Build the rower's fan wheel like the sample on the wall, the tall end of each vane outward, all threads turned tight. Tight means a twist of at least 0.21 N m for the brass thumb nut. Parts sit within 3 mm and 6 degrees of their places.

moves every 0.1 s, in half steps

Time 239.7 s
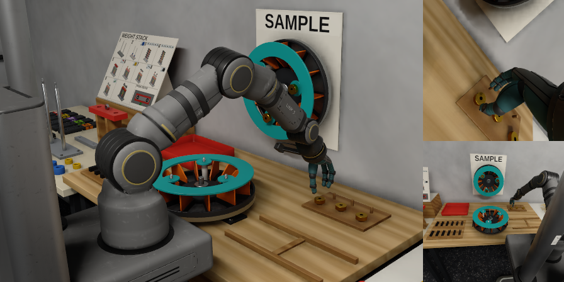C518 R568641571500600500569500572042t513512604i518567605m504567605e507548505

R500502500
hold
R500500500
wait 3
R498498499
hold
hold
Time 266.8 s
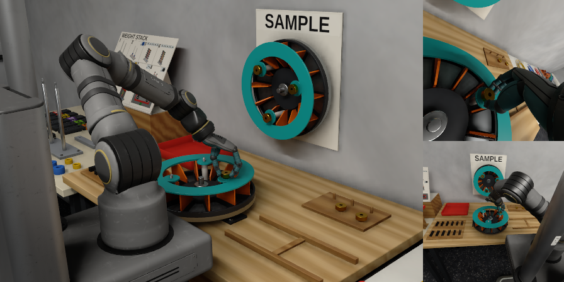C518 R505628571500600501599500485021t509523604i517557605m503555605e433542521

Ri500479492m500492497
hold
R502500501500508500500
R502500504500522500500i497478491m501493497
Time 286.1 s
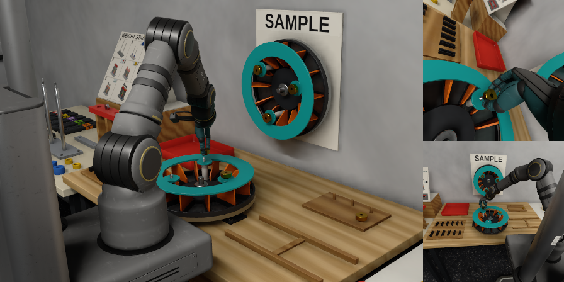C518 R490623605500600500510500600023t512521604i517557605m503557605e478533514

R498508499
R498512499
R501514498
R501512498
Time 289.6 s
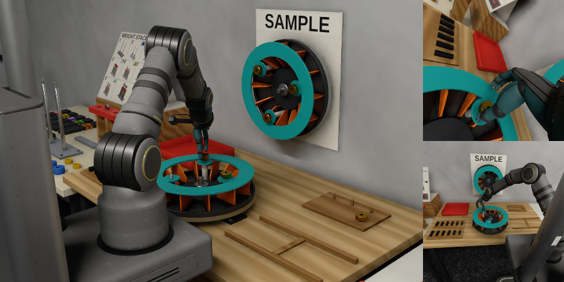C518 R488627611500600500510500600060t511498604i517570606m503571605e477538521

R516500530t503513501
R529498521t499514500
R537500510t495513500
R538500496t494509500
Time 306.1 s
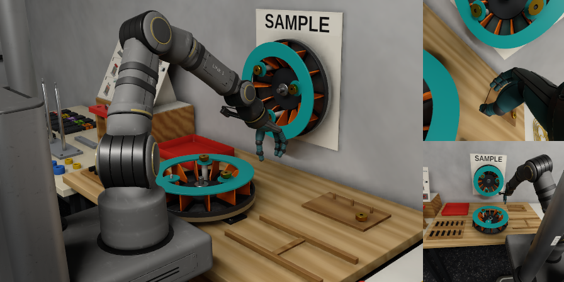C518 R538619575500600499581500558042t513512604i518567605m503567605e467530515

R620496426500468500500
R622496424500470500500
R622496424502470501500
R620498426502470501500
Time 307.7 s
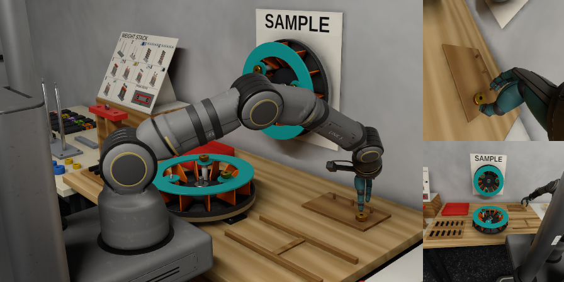C518 R589641544500600500539500592042t513512604i518567605m503567605e519559487

R500502500500500500500
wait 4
R499498502
hold
hold
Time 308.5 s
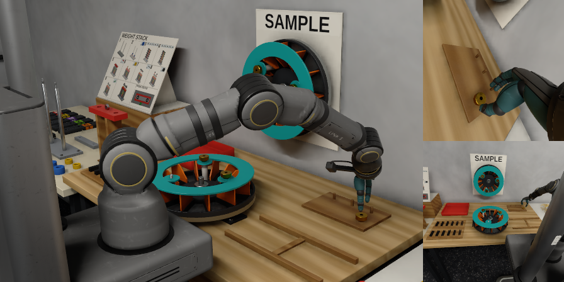C518 R589641544500600500539500592042t513512604i518567605m503567605e519559487

R499510502
R497522501
R497538501
R497544501
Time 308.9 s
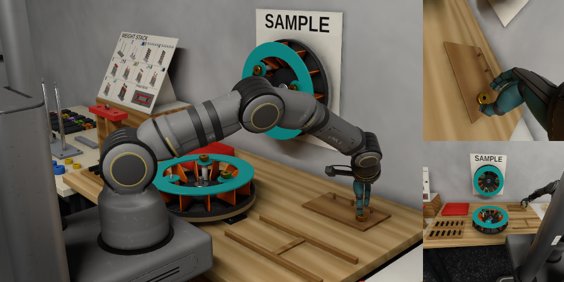C518 R589645544500600500539500592042t513512604i518567605m503567605e520561488

R500540500
R500530500
R500516500
hold
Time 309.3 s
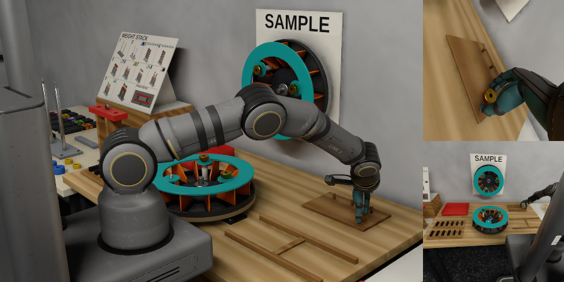C518 R589650544500600500539500592042t513512604i518567605m503567605e521564488

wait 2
Rt500502500i500497500m500498500
Rt500504500i500495500m500495500
Rt500504500i500495500
Rt500504500i500495500m500495500
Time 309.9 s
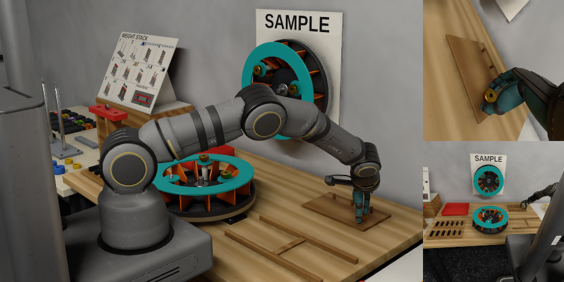C518 R589650544500600500539500592036t513515604i518563605m503563605e521565488

Rt500504500i500494500m500496500
Rt500504500i500494500m500496500
Rt500504500i500494500m500496500
Rt500504500i500494500m500496500
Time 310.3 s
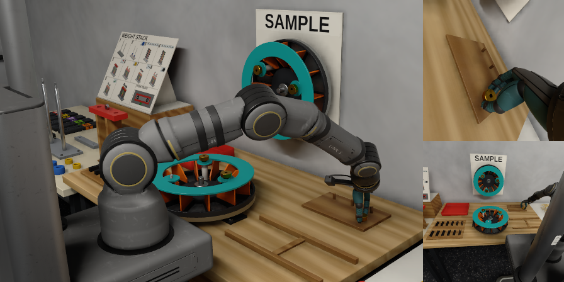C518 R589650544500600500539500592026t513518604i518557606m503558605e521565488

Rt500499500i500499500m500496500
Rm500495500
Rt500505499i500495499m500500499
Rt501511498i500492498m500500499
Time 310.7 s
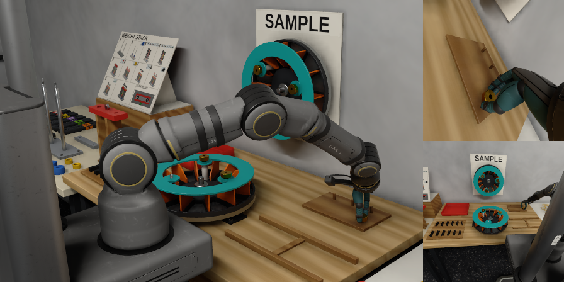C518 R589650544500600500539500592025t513517605i518555606m503555605e521565488

R500496500
R500480500m500499500
R499458502
R494422501m500498499
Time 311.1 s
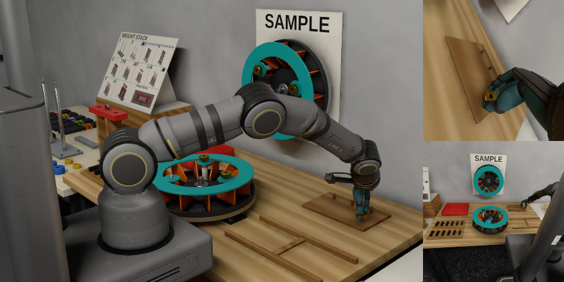C518 R589648544500600500539500592024t512519604i518554606m503556605e520563488

R483392503m500498499
R458378509t501511498i499493498
R430384516t501512498i499492498m500498500
R400408525
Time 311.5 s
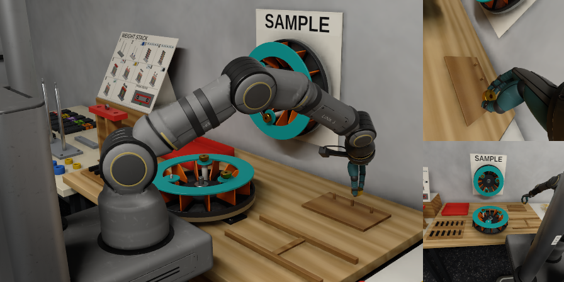C518 R584630546500600500539500592023t512519604i518554606m503556605e514549486

R379432531m500497499
R365456534i500491497
R361474533
R358488534
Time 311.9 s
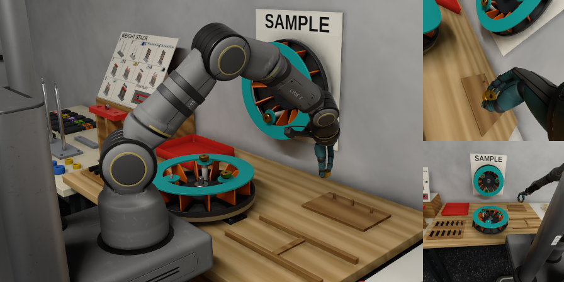C518 R563621551501600500539499592023t512519605i518554606m503556605e502533485

R357496535
R357500535
R357500535
R358500534
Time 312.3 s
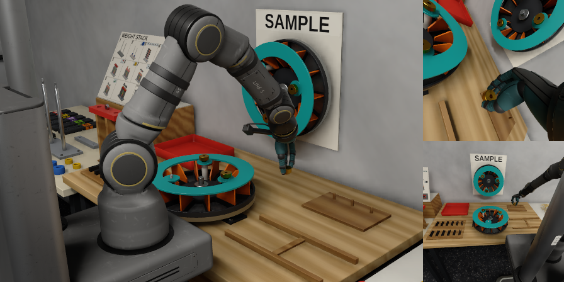C518 R540620557501600500539500592023t512519605i518554606m503556605e491525486

R358498534
R358498534
R363498534
R374500532
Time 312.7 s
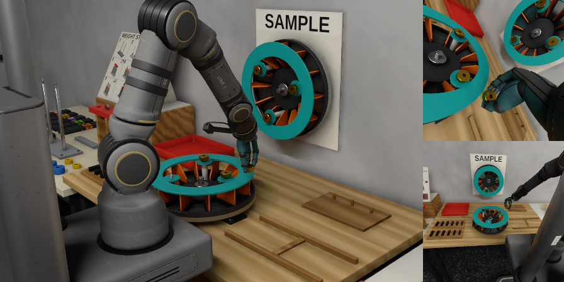C518 R516620562501600500539500592023t512519605i518554606m503556605e479520488

R386500528t502512497
R400500525
R412498521499498502500
R422498520
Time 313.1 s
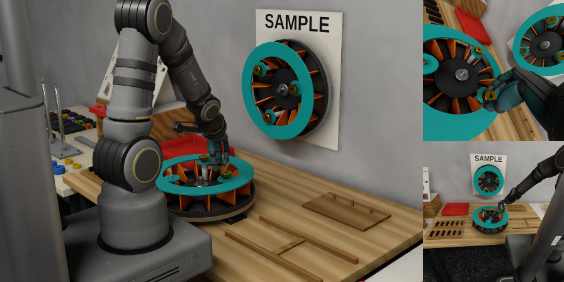C518 R499620567500600500539500592023t512520604i518554606m503556605e468518491

R430498519
R433500518
R430500519
R426498518
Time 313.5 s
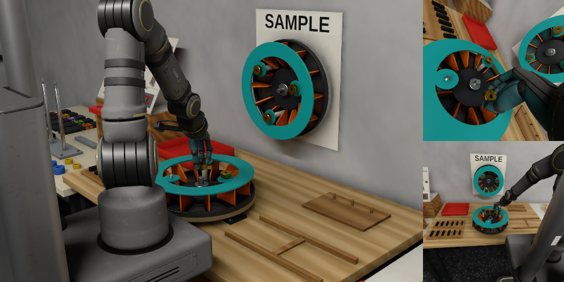C518 R487620570500600500538501592023t513520604i518554606m503556605e460518493

R420498519
R417498520e435508505
R416502522e436510506
R430508519
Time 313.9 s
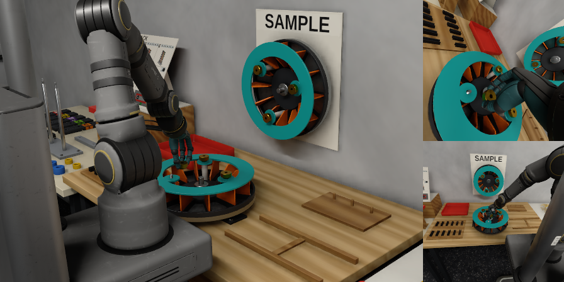C518 R474620573500600499538501592023t513520604i518554606m503556605e449519494

R455516511
R480516506
R494512501
hold
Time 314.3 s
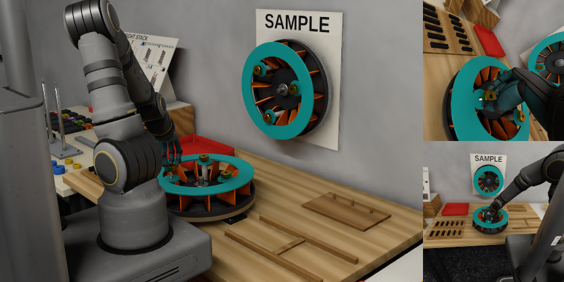C518 R468623575500600499538500592023t513520604i518554606m503556605e444521496

hold
hold
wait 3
R504498498
hold
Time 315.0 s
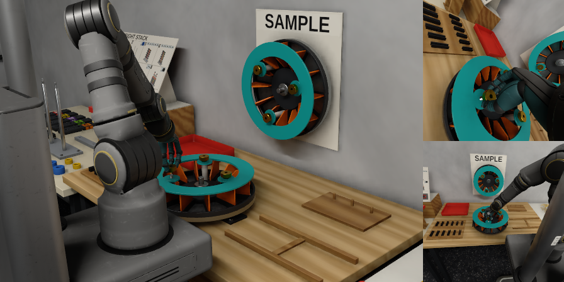C518 R468623575500600500538500592023t513520604i518554606m503556605e445521496

hold
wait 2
R501502503
R499506504
R499510504
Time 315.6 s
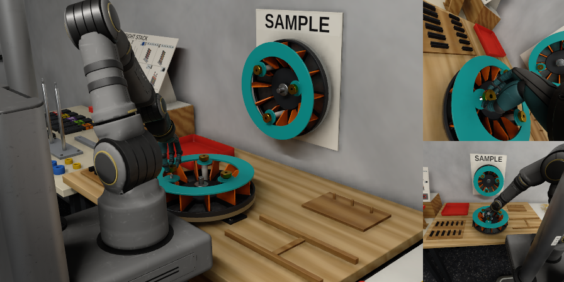C518 R468624575500600500538500592023t513520604i518554606m503556605e445521497

R501512503
R502512501
R503512499
R503510499
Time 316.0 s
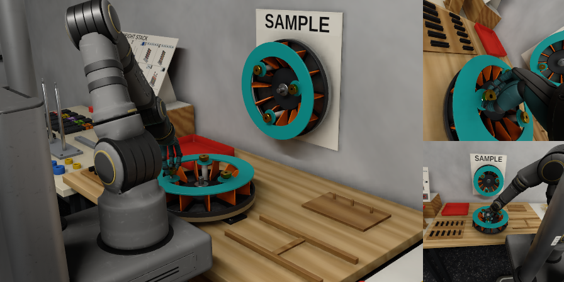C518 R468626575500600500538500592023t513520604i518554606m503556605e444522499

R503508499
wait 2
R503500499
R503502499
hold
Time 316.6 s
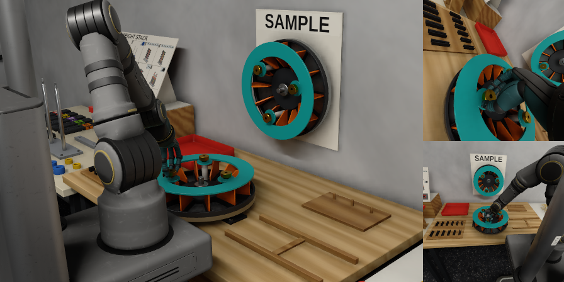C518 R468627575500600500538500592023t513519604i518554605m503556605e444522500

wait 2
R506498502t501506499i499496499m500499500
R508496505t500501500i500500501m500500501
R503496517t500499500i500501500m500501500
R496498528t500499500i500502500m500502500
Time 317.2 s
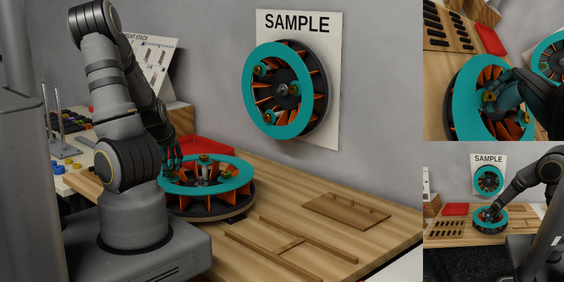C518 R468627576500600499538501592027t513515605i518554606m503556605e445522500

R495498540t500500499i500503499m500503499
R500498548t501502500i500504500m500504500
R513498547t501501499i500511500m500509500
R526498541t499499500i500514500m500512501
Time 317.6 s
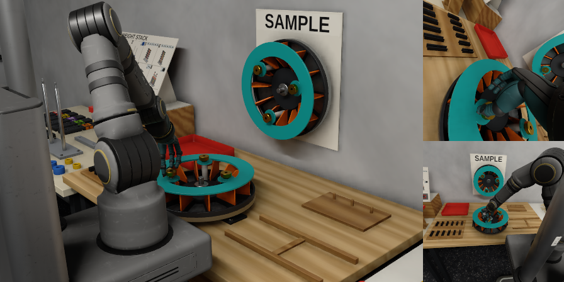C518 R467627582500600499538501592041t516507605i518560606m503561605e444524504

R537498524
R541498508t494500500
R538500489t491502499
R533500476t490501500
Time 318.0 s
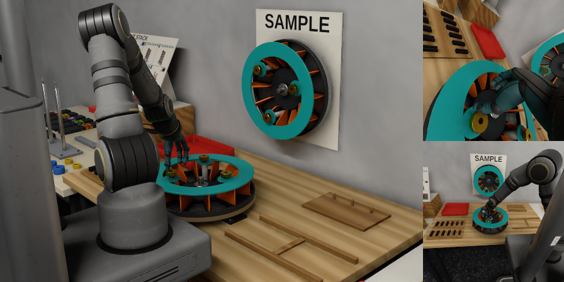C518 R472626586500600500539500592048t523510604i518570605m503570605e448525507

R520502465t488497500i499500500
R505502463500498500500t486492499
R490502465t488488499
R480502472t493486499
